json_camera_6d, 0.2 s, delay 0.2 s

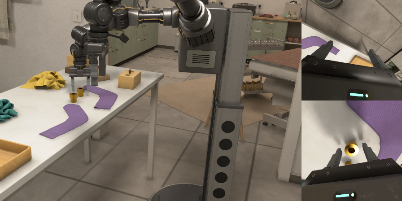R -370 -62 1767, -5 94 34, 98 -3 20, 64. L -176 -79 1126, -5 94 34, -7 34 -94, 110. Base. Camera 601, 5 -94 -34
{"right": {"position": [-0.370, -0.062, 1.767], "rotation": [-0.201, -0.344, 0.917, 0.979, -0.025, 0.205], "gripper": 0.064}, "left": {"position": [-0.176, -0.079, 1.126], "rotation": [0.997, 0.066, -0.047, -0.067, 0.337, -0.939], "gripper": 0.110}, "base": [0.000, 0.000, 0.000]}

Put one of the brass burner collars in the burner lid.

{"right": {"position": [-0.371, -0.061, 1.766], "rotation": [-0.201, -0.344, 0.917, 0.978, -0.025, 0.205], "gripper": 0.029}, "left": {"position": [-0.176, -0.079, 1.126], "rotation": [0.997, 0.066, -0.047, -0.067, 0.337, -0.939], "gripper": 0.110}, "base": [0.000, 0.000, 0.000]}
